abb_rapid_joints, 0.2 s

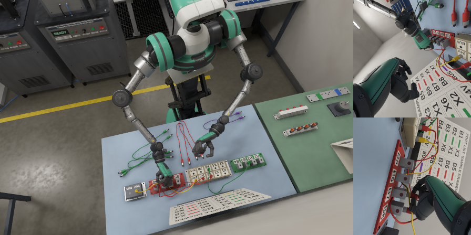R joints 29 64 -61 83 -42 -29 54, 560 -475 912, 57 -68 -46, 79 60 11, 0, tips 12 36 104, 18 58 108, 7 45 63, -10 43 56, -22 42 50. L joints 66 8 -87 72 -13 1 -6, 559 -226 1078, 87 -47 -17, 47 88 1, 15, tips 17 -26 106, 18 -67 107, 6 -43 74, -10 -40 66, -21 -39 60. Torso joints 382. Base. Camera 751 -441 2021, -43 19 -88, 44 90 -3
T_ROB_R: MoveAbsJ [29.0,64.0,-60.9,82.6,-41.7,-29.2,54.3], vmax, fine, tool0;
T_ROB_R: g_MoveTo 0.4;
T_ROB_R: Set_thumb [12.3,36.2,104.2];
T_ROB_R: Set_index [18.3,58.3,108.0];
T_ROB_R: Set_middle [6.5,45.0,63.0];
T_ROB_R: Set_ring [-10.2,43.4,56.2];
T_ROB_R: Set_little [-22.0,41.8,50.5];
T_ROB_L: MoveAbsJ [66.0,8.2,-87.0,72.0,-12.6,0.7,-5.6], vmax, fine, tool0;
T_ROB_L: g_MoveTo 14.5;
T_ROB_L: Set_thumb [17.5,-25.9,106.5];
T_ROB_L: Set_index [17.5,-67.4,107.3];
T_ROB_L: Set_middle [6.2,-43.4,74.4];
T_ROB_L: Set_ring [-9.7,-40.3,66.4];
T_ROB_L: Set_little [-21.2,-39.0,59.7];
Set_torso [382.1];
Set_base [0.0,0.0,0.0];

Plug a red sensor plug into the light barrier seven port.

T_ROB_R: MoveAbsJ [29.4,64.4,-61.4,82.9,-40.1,-29.0,52.6], vmax, fine, tool0;
T_ROB_R: g_MoveTo 0.0;
T_ROB_R: Set_thumb [19.5,55.2,93.2];
T_ROB_R: Set_index [23.4,35.7,92.5];
T_ROB_R: Set_middle [6.6,45.0,63.1];
T_ROB_R: Set_ring [-10.3,43.5,56.2];
T_ROB_R: Set_little [-21.6,41.8,50.5];
T_ROB_L: MoveAbsJ [66.2,7.9,-87.2,71.7,-12.5,0.7,-5.5], vmax, fine, tool0;
T_ROB_L: g_MoveTo 14.9;
T_ROB_L: Set_index [17.2,-68.2,107.4];
T_ROB_L: Set_middle [6.1,-43.4,74.9];
T_ROB_L: Set_ring [-9.7,-40.4,66.5];
T_ROB_L: Set_little [-21.0,-39.2,60.0];
